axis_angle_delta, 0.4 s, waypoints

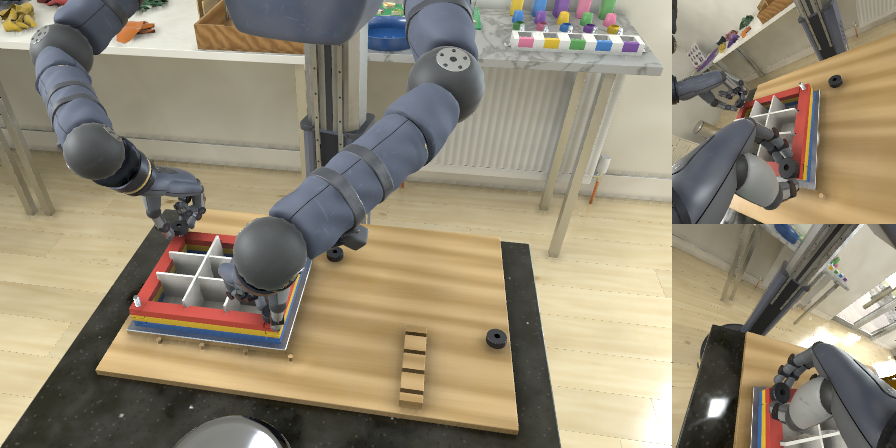R 444 -58 80, 0 0 -100, -97 24 0, 22, tips 15 27 125, 24 63 126, 6 65 126, -10 40 66, -21 39 59. L 558 173 81, 0 1 -100, 71 71 0, 26, tips 14 -25 124, 23 -67 125, 6 -66 125, -10 -43 56, -22 -42 51. Base. Camera 994 454 635, -72 -30 -62, -37 93 -2

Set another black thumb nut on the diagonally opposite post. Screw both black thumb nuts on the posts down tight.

right position: 0.0 0.1 0.0; rotation: 0.01 0.00 -1.00 29.2; gripper: 0.4; thumb: 0.3 2.3 -0.7; index: -0.1 -0.9 -0.4; middle: -0.1 -1.0 -0.4; ring: 0.0 0.0 -0.5; little: 0.1 0.0 -0.3
left position: 0.0 0.0 0.0; rotation: 0.00 -0.01 1.00 48.5; gripper: 3.0; thumb: 0.1 0.1 0.0; index: 0.0 -0.2 0.0; middle: 0.0 -0.2 0.0; ring: 0.0 0.2 0.5; little: 0.0 0.2 0.4
base: 0.0 0.0 0.0
